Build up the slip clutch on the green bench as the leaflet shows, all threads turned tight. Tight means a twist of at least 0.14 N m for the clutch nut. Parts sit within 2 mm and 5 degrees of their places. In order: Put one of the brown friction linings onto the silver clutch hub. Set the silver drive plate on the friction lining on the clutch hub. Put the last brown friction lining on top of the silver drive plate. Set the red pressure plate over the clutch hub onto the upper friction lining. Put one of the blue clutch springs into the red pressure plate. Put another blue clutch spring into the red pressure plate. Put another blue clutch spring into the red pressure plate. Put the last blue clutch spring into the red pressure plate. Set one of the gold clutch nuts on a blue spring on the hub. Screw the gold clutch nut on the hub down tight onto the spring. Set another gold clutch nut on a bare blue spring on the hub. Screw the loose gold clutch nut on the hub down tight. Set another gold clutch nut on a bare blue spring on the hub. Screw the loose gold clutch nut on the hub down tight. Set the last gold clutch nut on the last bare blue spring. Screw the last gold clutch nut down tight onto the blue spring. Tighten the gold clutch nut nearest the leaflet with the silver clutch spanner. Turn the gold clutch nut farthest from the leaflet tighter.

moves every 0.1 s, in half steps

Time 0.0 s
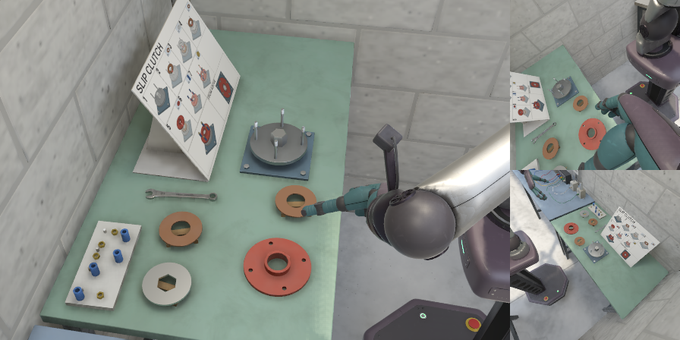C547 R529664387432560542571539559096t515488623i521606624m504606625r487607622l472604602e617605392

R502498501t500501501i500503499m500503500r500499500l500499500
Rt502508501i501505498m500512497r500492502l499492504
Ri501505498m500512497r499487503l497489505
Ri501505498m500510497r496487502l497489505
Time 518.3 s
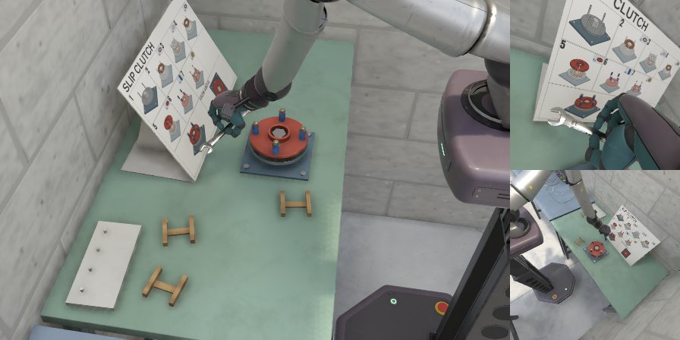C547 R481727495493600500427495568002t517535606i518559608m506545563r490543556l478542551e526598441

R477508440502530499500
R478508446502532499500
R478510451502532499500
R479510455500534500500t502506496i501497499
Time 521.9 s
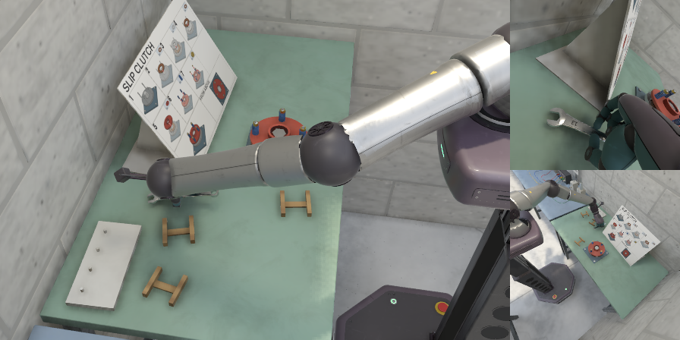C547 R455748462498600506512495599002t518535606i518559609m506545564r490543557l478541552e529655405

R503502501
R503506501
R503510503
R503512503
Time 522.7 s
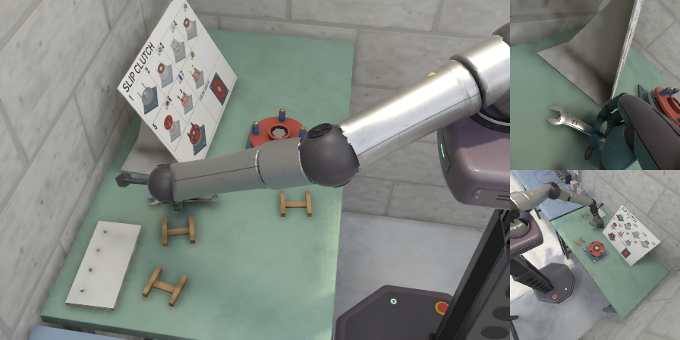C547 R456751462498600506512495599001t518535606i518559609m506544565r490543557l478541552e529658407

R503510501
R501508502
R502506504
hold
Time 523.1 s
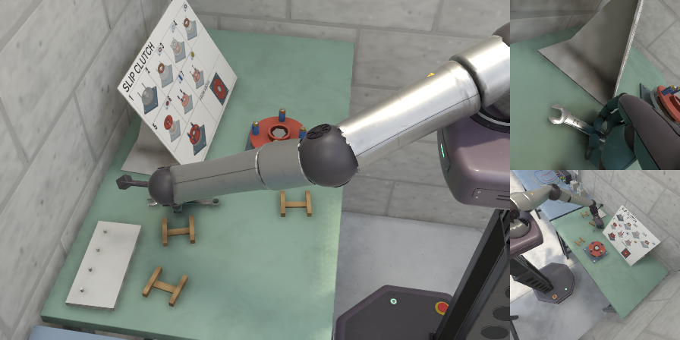C547 R456753462498600506512495599001t518535606i518559609m506544565r490543557l478541552e529659408

R503500501
hold
hold
hold
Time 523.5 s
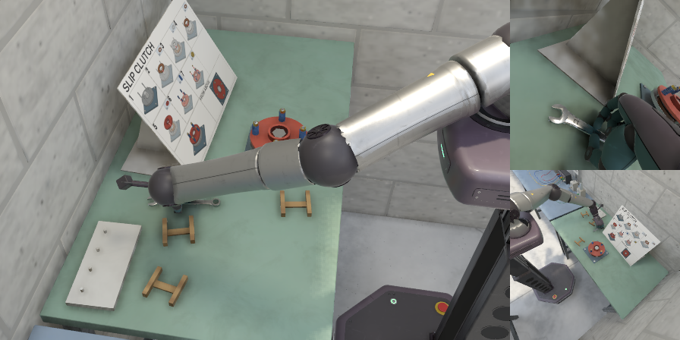C547 R456753462498600506512495599001t518535606i518559609m506544565r490543557l478541552e529659408

R503500501
Rt500502499i500498499
Rt500499500i500501500
Rt500497501i500503500
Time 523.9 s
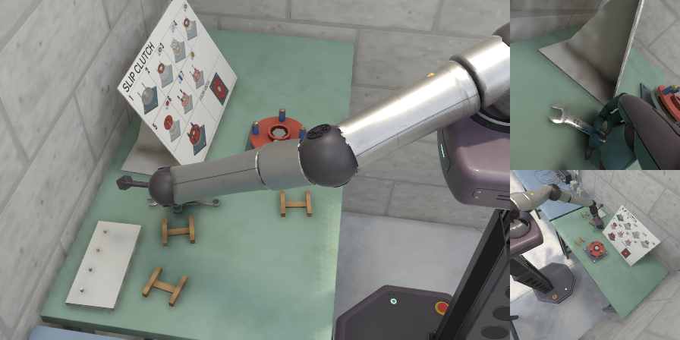C547 R456754462498600506512495599001t518535606i518559609m506544565r490543557l478541552e529659408

Rt500496500i500504500
Rt500497500i499504500m500500501r500500501l500500501
Rm500499505r500500503l500500503
Ri500500499m500500506r500500504l500499503
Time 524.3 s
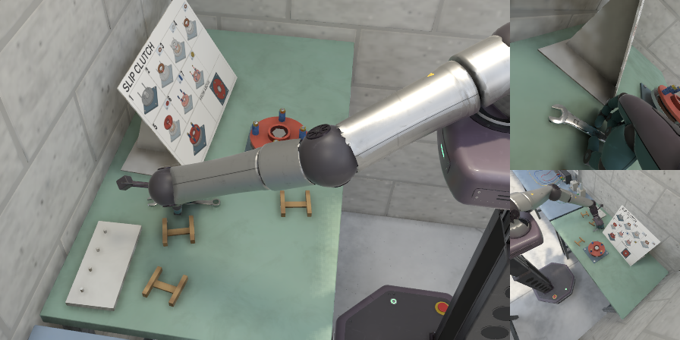C547 R456754462498600506512495599007t517532606i518564609m506544566r490543558l478541553e529659408

Rt500499501m500500506r500498506l500500503
Rm500500505r500498505l501498504
Rl501499504
R503496501r500500502l501499503
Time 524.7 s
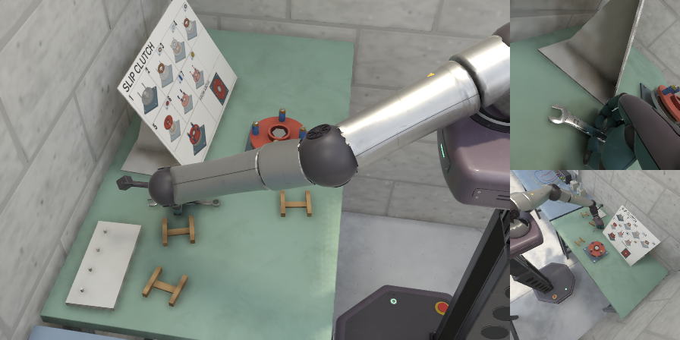C547 R456754462498600506512495599007t517531607i518563608m506543573r490541564l478539558e529659408

R503492501m500500501r500500502
R503486501l500500501
R503480501
R504470500
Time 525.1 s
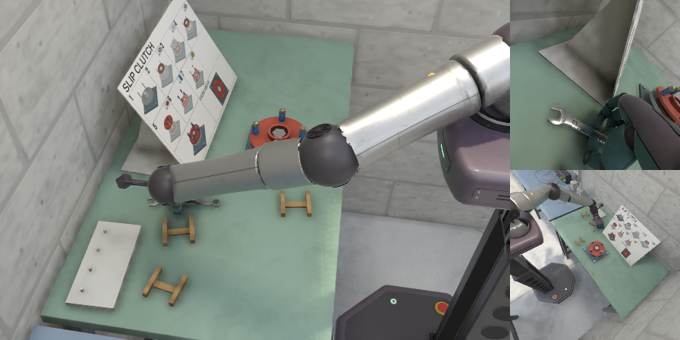C547 R455752462498600506512495599007t517531607i518563608m506543574r490541566l478539559e529658407

R507462497
R509452491
R513446490
R512456492
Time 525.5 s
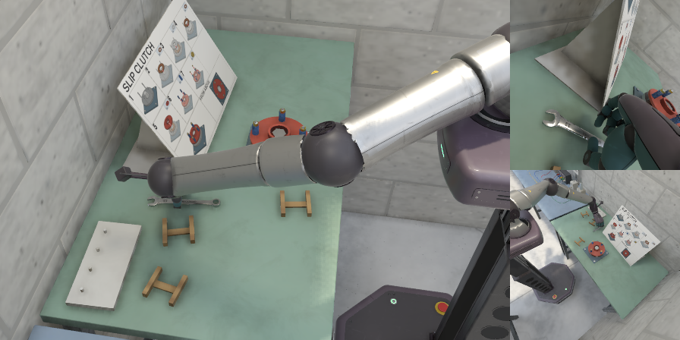C547 R457745461498600505512495599007t517531607i518563608m506543574r490541566l478539559e530652402

R509474496
hold
R503496501
hold
hold
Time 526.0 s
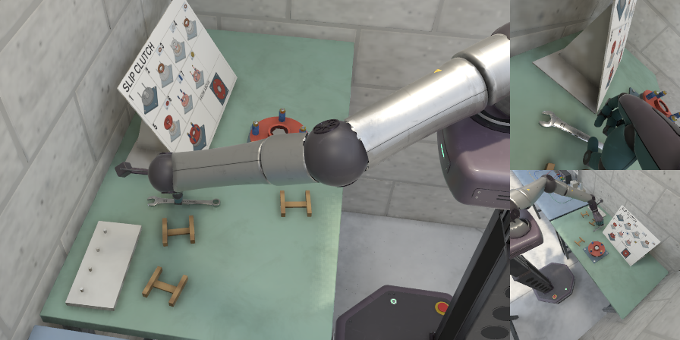C547 R457742460498600505512495599007t517531607i518563608m506543574r490541566l478539559e530649400

R523482503504490500500e516492467
R545464502508478498500e533476432
R566446501510468498500
R575442501512466497500
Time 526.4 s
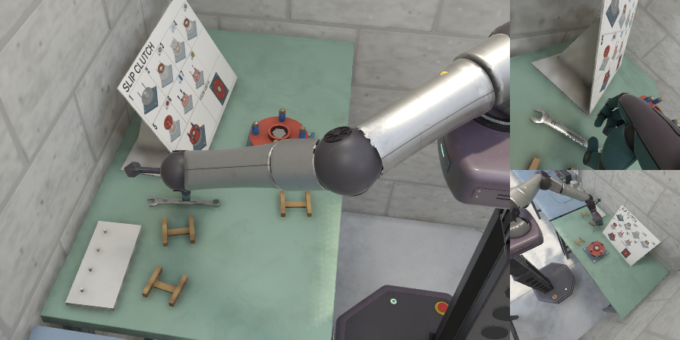C547 R461738460498600508505492600007t517531607i518563608m506543574r490541566l478539559e535645391

R570448503512468497500
R558458502510474498500
R537474503505484498500
R519486502
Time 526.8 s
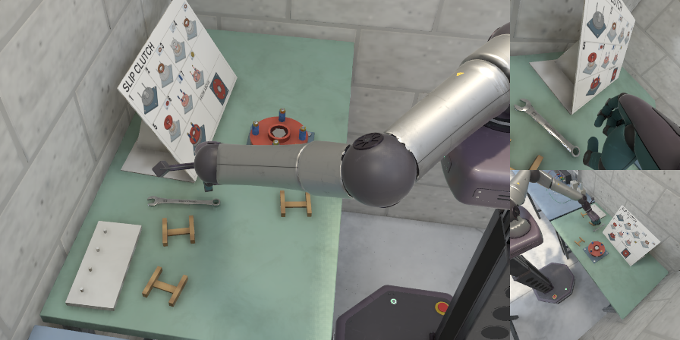C547 R473730461498599514486486598007t517531607i518563608m506543574r490541566l478539559e542638380

hold
hold
hold
Rt500499501i499501502
Rt501493509i498509511
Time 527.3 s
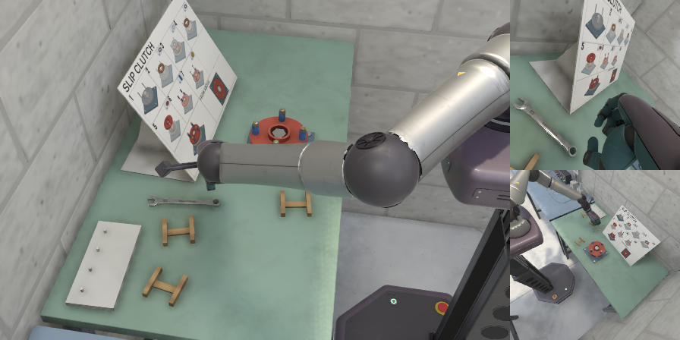C547 R473729461498599514485486598008t517531607i518564608m506543574r490541566l478539559e542637380

Rt501478517i497525517
Rt499465515i497534513
Rt498466508i500528505
Rt498478500
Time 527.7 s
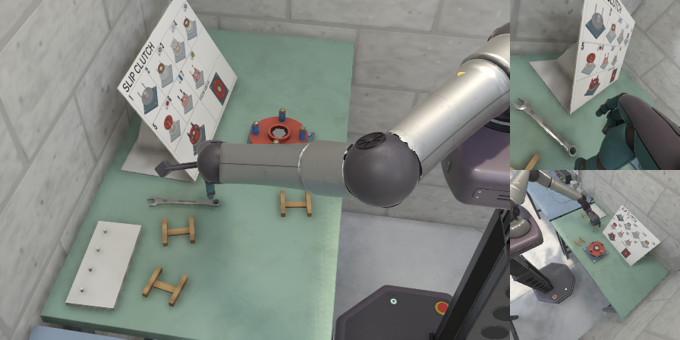C547 R473729461498599514485486598050t518504624i514594626m506543574r490541566l478539559e542637380

Rt498490498i501508498
Ri500504499
hold
hold
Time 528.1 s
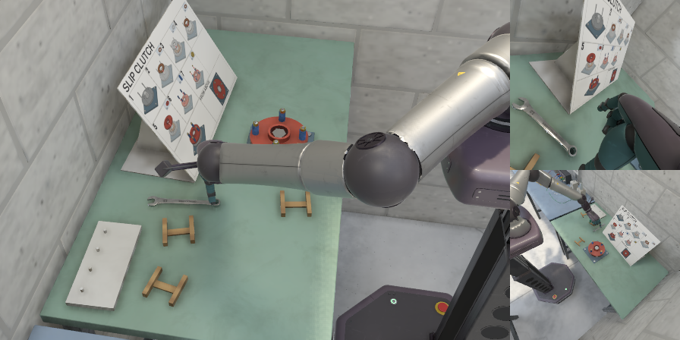C547 R473729461498599514485486598071t515488623i515606624m506543574r490541566l478539559e542637380

hold
R526492513502488505500t500517502i500489502
R548486524504474509500
R569480535508462512500t500515501i500487501
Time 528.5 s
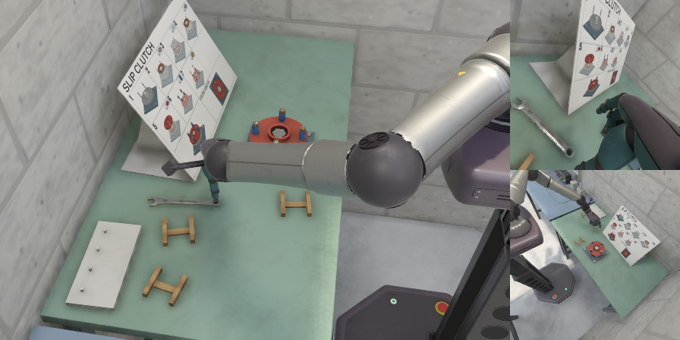C547 R476728462495599515480484597055t515500625i515597626m506543574r490541566l478539559e543635378

R577476539508458512500t500511500i500489500
R580476540508456514500t500511500i500490500
R580476540508456514500t500513500i500489500
R580476540508456514500t500511500i500489500
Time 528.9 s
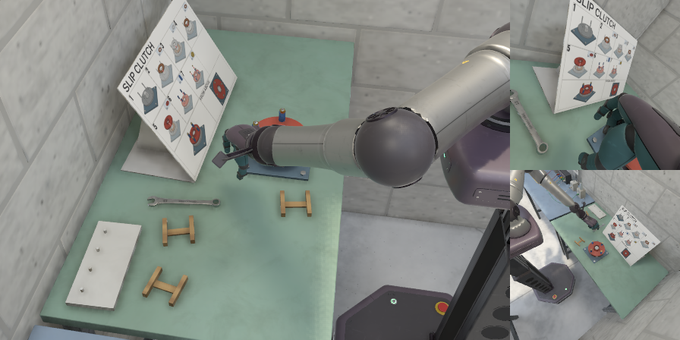C547 R489724469484597517457477588035t515514625i515584626m506543574r490541566l478539559e543623379

R578478541508456514500t500509500i500489500
R576480540508456514500t500509500i500488500
R571484540507456510500t500505500e457514559
R563488542503456503500t501506498i501491498m500500499r500500499e453522565
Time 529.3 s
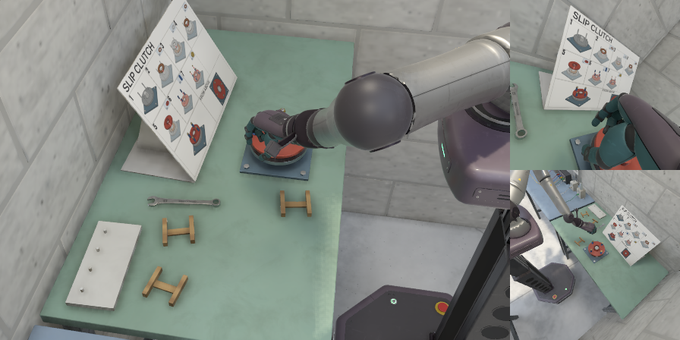C547 R501721476473595517438469573017t515524625i515570626m506543574r490541566l478539559e536619388

R556492540499456494500t500503500i500495500m500500501r500499500e453526574
R550496543499456487500t501507498i501491498m500500499r500500499
R549498544498456486500t501516496i502484495m500500497r500500497l501500498
R548500546500456485500t500502500i500498500m500501500r500501500l501500500
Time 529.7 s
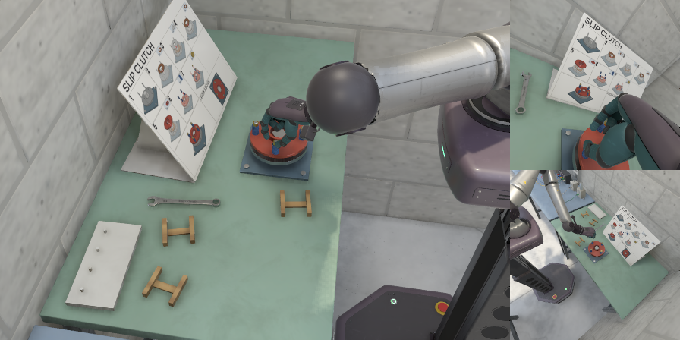C547 R510720483474596510420473554003t516533623i517559623m506543573r490540565l478539559e528623401

R548500546500456485500t500505499i500495499m500500499r500500499l501500499
R546502547500456485500t499491502i498510503m500500502r500500502l500500501
R545502545499456483500t499494502e476556577
R544502544499456483500i499508502
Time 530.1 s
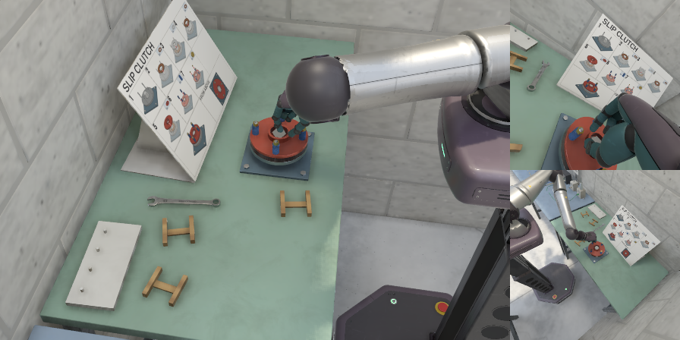C547 R518721491482598505407481531007t515531624i516562625m506543573r490540566l479539559e523631415

R541502541499456483500
R536502536500456485500t500499500
R530504532500456485500
R528514533501462482500
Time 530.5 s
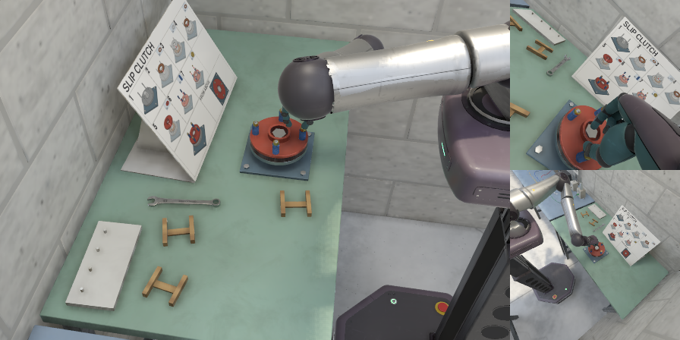C547 R524721497491600501401491506011t515528625i515565626m506544574r490540566l479539559e521639426

R527528534500470480500e501552541
R519538527500482485500e504548527
R511538515
R504526505
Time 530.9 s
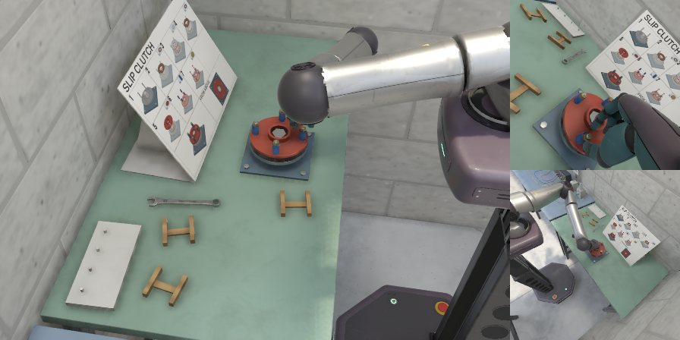C547 R528727501500600500400500492011t515528624i515565626m506544574r490540566l479539559e521647432

R503514501
hold
hold
hold
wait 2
